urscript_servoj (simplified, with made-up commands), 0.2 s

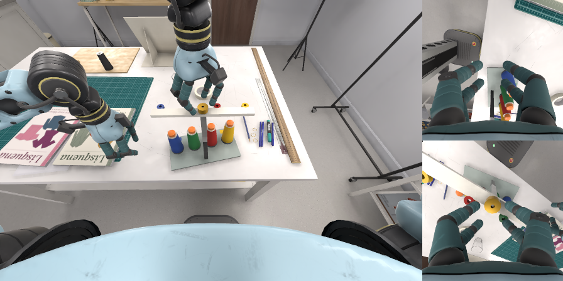R joints 143 4 -119 88 -34 77 119, 401 33 308, 0 0 -100, -55 83 0, 40, tips 18 -28 131, 19 28 131, -19 26 131, -19 -26 131. L joints 102 77 -90 137 -80 96 73, 334 249 195, 1 0 -100, 97 22 0, 32, tips 19 24 131, 19 -24 131, -19 -24 131, -19 24 131. Torso joints 721. Base. Head 0 57. Camera 123 2 558, 54 0 -84, 0 -100 0
right: servoj([2.4997, 0.0698, -2.0782, 1.5368, -0.6012, 1.3497, 2.0820])
right: rq_move(164)
right: set_thumb([0.018, -0.028, 0.131])
right: set_index([0.019, 0.028, 0.131])
right: set_middle([-0.019, 0.026, 0.131])
right: set_ring([-0.019, -0.026, 0.131])
left: servoj([1.7851, 1.3456, -1.5690, 2.3900, -1.3885, 1.6723, 1.2802])
left: rq_move(182)
left: set_thumb([0.019, 0.024, 0.131])
left: set_index([0.019, -0.024, 0.131])
left: set_middle([-0.019, -0.024, 0.131])
left: set_ring([-0.019, 0.024, 0.131])
set_torso([0.721])
set_base([0.000, 0.000, 0.0000])
set_head([0.0014, 1.0000])

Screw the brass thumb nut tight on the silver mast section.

right: servoj([2.4069, 0.1047, -1.9506, 1.5457, -0.7215, 1.4093, 1.5787])
right: rq_move(165)
left: set_middle([-0.019, -0.023, 0.131])
set_base([0.000, 0.000, 0.0003])
